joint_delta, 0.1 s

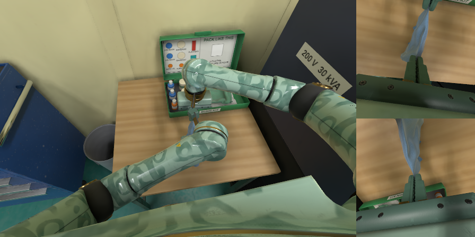R joints 59 29 -73 92 100 -112 -78, 440 -139 167, -6 0 -100, 13 99 -1, 2. L joints 31 -10 -72 95 51 -132 114, 324 -122 168, 38 -4 -93, -13 -99 -1, 3. Torso joints 442. Base. Head -11 56. Camera 105 -15 687, 55 -11 -83, -20 -98 0

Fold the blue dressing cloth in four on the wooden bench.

R488499500489485511486501 L513505477482493541501502 B500500500 E500500
